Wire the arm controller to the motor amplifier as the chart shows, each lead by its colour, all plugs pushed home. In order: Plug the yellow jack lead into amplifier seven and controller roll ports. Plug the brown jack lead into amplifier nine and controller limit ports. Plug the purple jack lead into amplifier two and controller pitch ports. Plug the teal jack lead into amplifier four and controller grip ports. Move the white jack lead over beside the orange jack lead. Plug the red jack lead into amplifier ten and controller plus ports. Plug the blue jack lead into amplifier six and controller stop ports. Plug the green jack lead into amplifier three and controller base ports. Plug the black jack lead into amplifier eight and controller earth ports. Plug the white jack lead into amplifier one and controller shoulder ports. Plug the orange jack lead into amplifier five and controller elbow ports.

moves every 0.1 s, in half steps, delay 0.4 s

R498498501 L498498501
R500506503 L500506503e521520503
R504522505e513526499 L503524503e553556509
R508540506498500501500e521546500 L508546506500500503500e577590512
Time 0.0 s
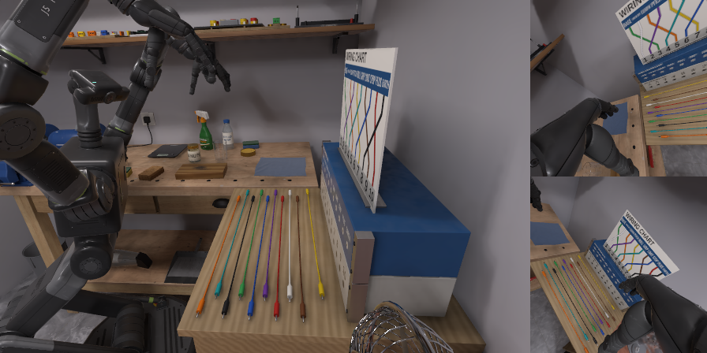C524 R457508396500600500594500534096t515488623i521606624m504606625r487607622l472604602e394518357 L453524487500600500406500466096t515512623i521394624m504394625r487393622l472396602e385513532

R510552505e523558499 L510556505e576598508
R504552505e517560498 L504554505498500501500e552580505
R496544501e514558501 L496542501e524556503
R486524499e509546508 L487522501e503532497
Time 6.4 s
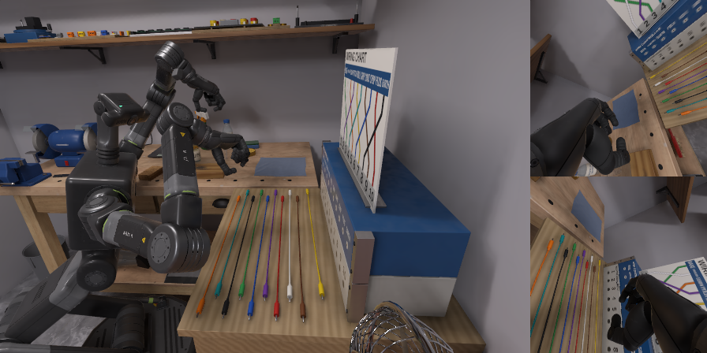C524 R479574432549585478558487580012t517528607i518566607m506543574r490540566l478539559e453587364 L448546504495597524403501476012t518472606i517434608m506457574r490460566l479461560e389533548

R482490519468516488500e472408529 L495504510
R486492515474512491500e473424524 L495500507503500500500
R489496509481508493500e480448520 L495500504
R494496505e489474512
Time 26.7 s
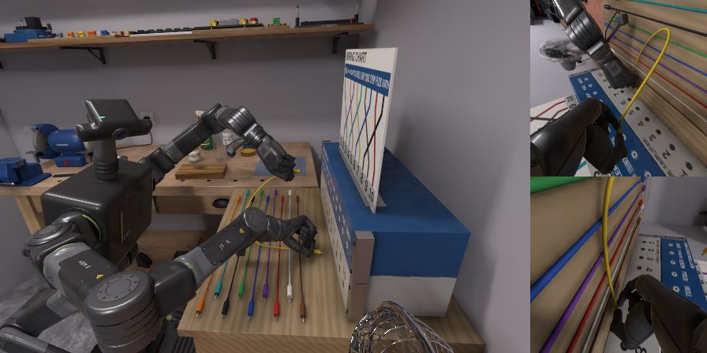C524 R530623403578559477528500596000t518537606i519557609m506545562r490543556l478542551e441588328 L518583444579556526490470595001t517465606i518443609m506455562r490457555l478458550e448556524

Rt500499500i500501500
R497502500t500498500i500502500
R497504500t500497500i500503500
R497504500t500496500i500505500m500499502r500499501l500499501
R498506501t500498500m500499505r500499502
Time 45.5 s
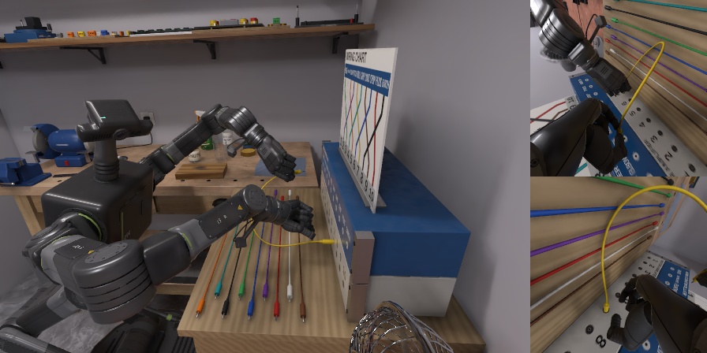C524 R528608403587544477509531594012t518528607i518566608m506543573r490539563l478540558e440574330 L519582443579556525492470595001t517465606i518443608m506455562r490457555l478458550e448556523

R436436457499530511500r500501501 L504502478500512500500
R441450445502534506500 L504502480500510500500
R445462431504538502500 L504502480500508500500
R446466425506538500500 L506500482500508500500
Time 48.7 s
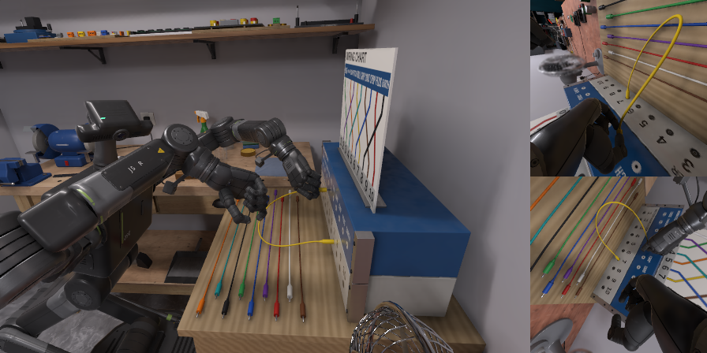C524 R493578370551556435560531573012t517528607i518566608m507543574r490540566l479539560e416554319 L536591429582557508513469594001t517465606i518443608m506455562r490457555l478458550e459566510

L504500502t500492496
R498498501 L504500502t501491495i502508496
Lt501489495i502509495
L503498503498498501500t501488494i502511494
Lt501487493i502512493
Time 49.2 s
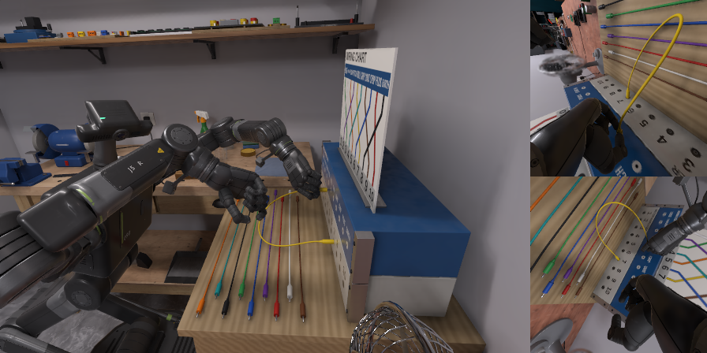C524 R493578370551556435560531573012t517528607i518566608m507543574r490540566l479539560e416554319 L536591429582557507513469594001t518465606i518443608m506455562r490457555l478458550e459566510

hold
L504500502t502481488i503517488m500500501l501501501
L508500501t502480487i501519487
L510498502t503479487i502520486
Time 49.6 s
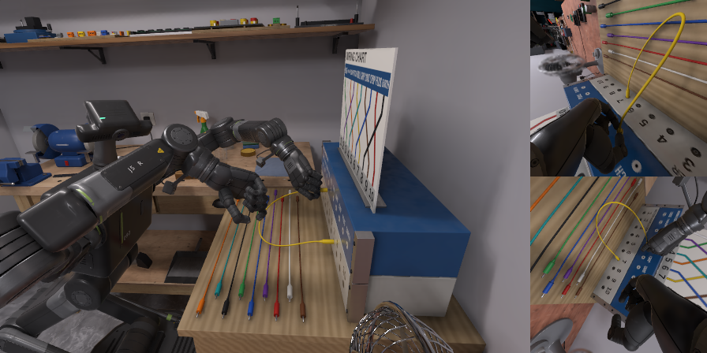C524 R493578370551556435560531573012t517528607i518566608m507543574r490540566l479539560e416554319 L537591429582557508513470594001t518465606i519443608m506455562r490457555l478458550e459566509

L507498502t503479486
hold
hold
L510500502
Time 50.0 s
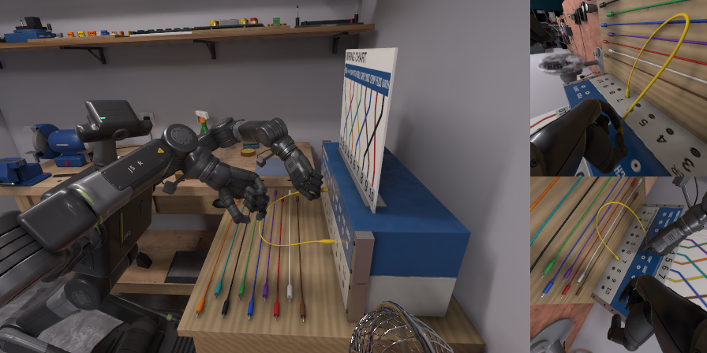C524 R493578370551556435560531573012t517528607i518566608m507543574r490540566l479539560e416554319 L537591429581558508512470595001t517464606i519443608m506455563r490457556l478458551e459566509

L513500502
L513500502
hold
hold
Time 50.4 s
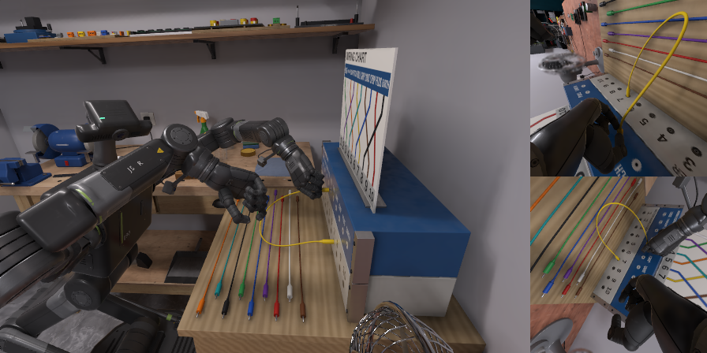C524 R493578370551556435560531573012t517528607i518566608m507543574r490540566l479539560e416554319 L538591429581558508513470595001t517464606i518443608m506455563r490457556l478458551e459567509

hold
L511500506
L514500507
hold
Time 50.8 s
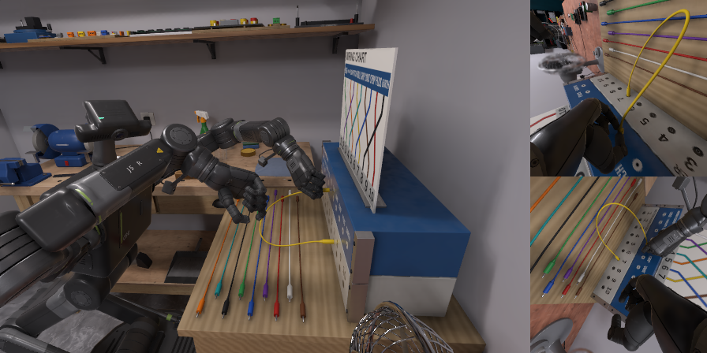C524 R492578370551556435560531573012t517528607i518566608m507543574r490540566l479539560e416554319 L538591428581558508513470595000t518464606i518443608m506455563r490457556l478458551e460567508

hold
hold
L514500507
L515498508
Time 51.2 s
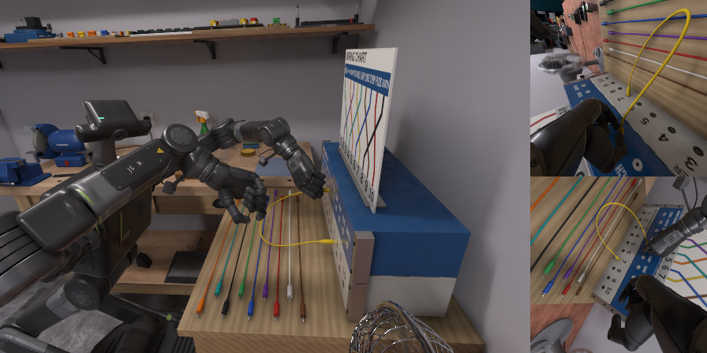C524 R492578370551556435560531573012t517528607i518566608m507543574r490540566l479539560e416554319 L539590428581558507513470594000t519464605i518443608m506455563r490457556l478458551e460567508

L516498510
hold
Lt501480488
hold
hold
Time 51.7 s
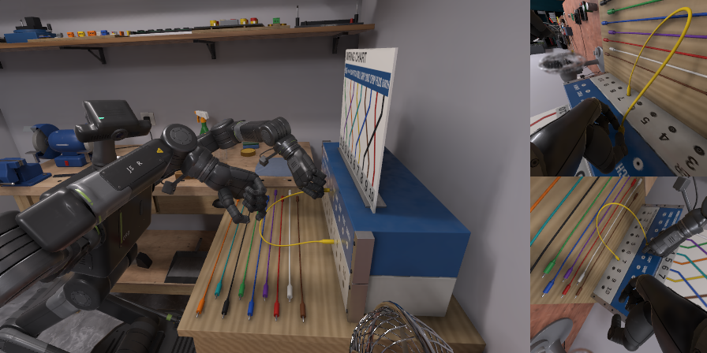C524 R492578370551556435560531573012t517528607i518566608m507543574r490540566l479539560e416554319 L539590428581558507513470595000t519464605i518443608m506455563r490457556l478458551e460567507

L515500508
L518500508
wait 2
L511500509
hold
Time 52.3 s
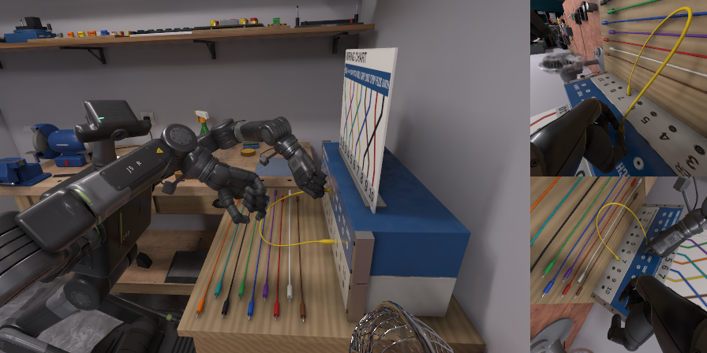C524 R492578370551556435561531573012t517528607i518566608m507543574r490540566l479539560e416554319 L540590428581558507513470594000t519463605i518443608m506455563r490457556l478458551e460567507

hold
L512500508
L514498507
hold
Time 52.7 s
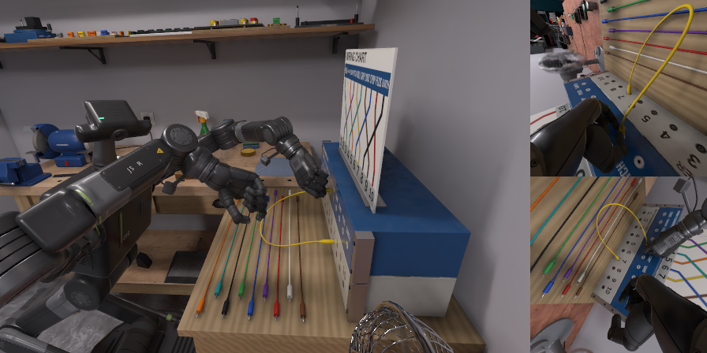C524 R492578370551556435560531573012t517528607i518566608m507543574r490540566l479539560e416554319 L541590428581558507513470595000t519463605i518443608m506455563r490457556l478458551e460567506

L512500508
L508502509
L502500509t501481489i505521485
L495498507
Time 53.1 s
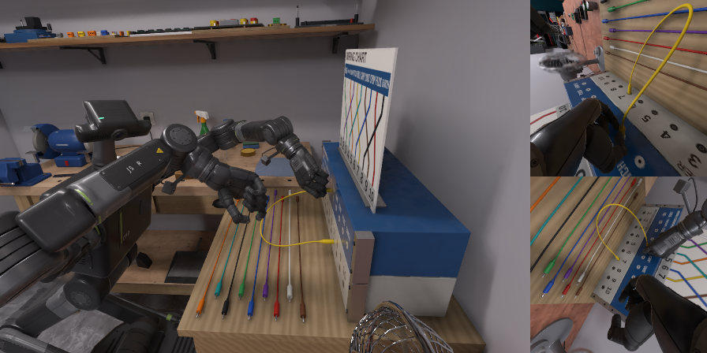C524 R492578370551556435561531573012t517528607i518566608m507543574r490540566l479539560e416554319 L541590428581558507513470595000t519463605i518443608m506455563r490457556l478458551e460567506

L491494505
L491494502
hold
hold
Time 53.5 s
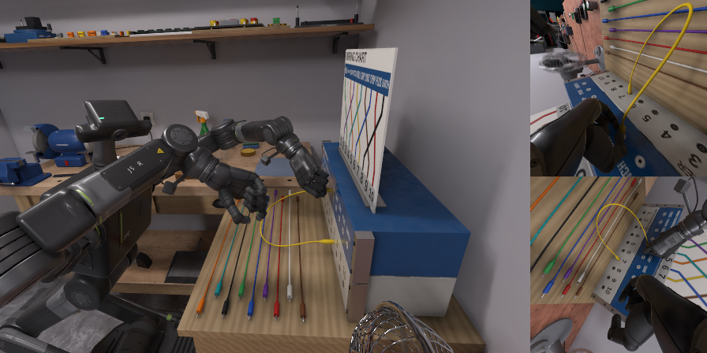C524 R493578370551556435560531573012t517528607i518566608m507543574r490540566l479539560e416554319 L541589428581558507513470595000t518463605i518443609m506455563r490457556l478458551e460567506

hold
Li505521482
Lt500490494i502512492
L493494504t500500499i500501500
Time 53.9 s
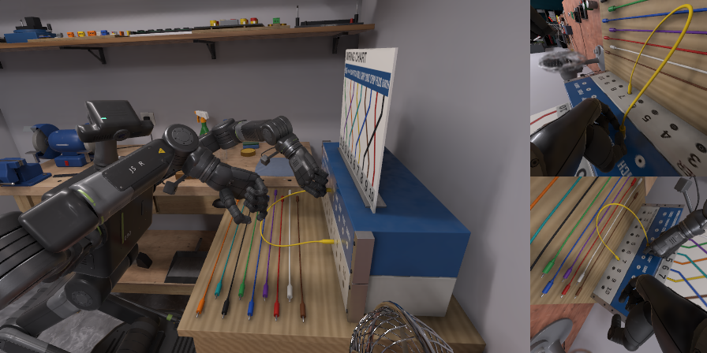C524 R493578370551556435560531573012t517528607i518566608m507543574r490540566l479539560e416554319 L540589428581558508512470595000t518462606i518443609m506455563r490457556l478458551e460567507

L491494502t500501500i500499500
L491494502t501502500i500498500
L494496502t500504501i499497500
L497498503t500508500i499493499m500501504r500501502l500501503
L496496501t499508501i499493498m500500506r500502506
L491492502t500506501m500500506r500501504l501503504
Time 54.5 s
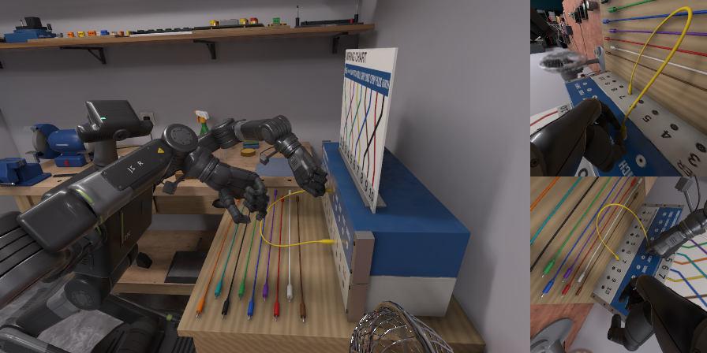C524 R493577370551556435560531573012t517528607i518566608m507543574r490540566l479539560e415554319 L540589428581558508512470595000t518462606i518442609m506455563r490457556l478458551e460566507

L480484504t500503500m500500506r500501507l501501504e491484508
L464472510502498499500m500501505l500501504
L445464522504494499500m500501504r500501505
L429466538506486498500r500500502l500500502
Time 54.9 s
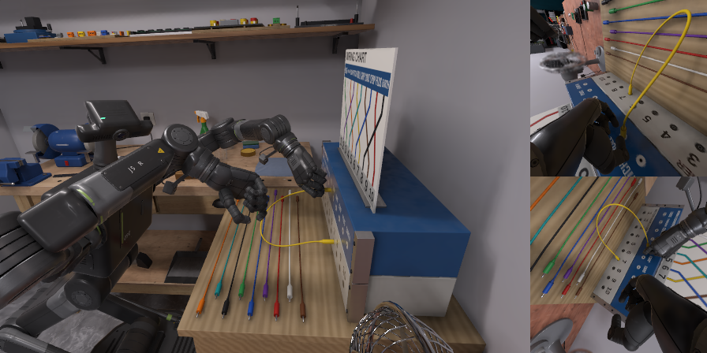C524 R493578370551556435560531573012t517528607i518566608m507543574r490540566l479539560e415554319 L539588428581558508512470595010t517471606i517435608m506455568r490459559l478460554e460566507

L420468551506478498500
R500498500500502500500 L418470558506474498500
R503500497502506499500 L431476560506470498500e459462538
R508502493502514496500 L454486556500466497500e465468527
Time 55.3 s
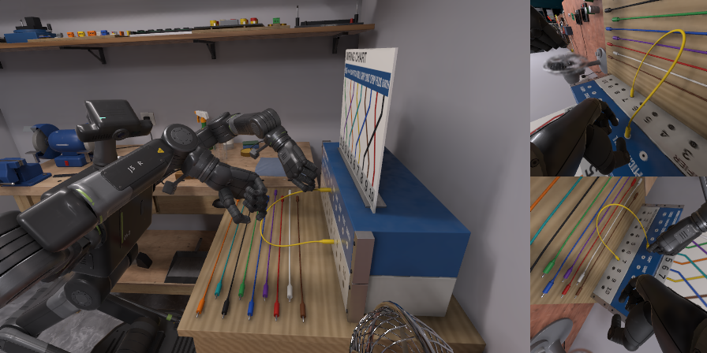C524 R493578370551556435560531573012t517528607i518566608m507543574r490540566l479539560e415554319 L531583431581557511510468594012t518472606i517434608m506456574r490460565l478461558e457562511

R512502490502520496500 L474496552497462497500e475476517
R515502487502522496500 L489502549495460497500e484484509
R518504484503524495500 L497504548493458495500
R518504484503526495500 L498502547492458497500
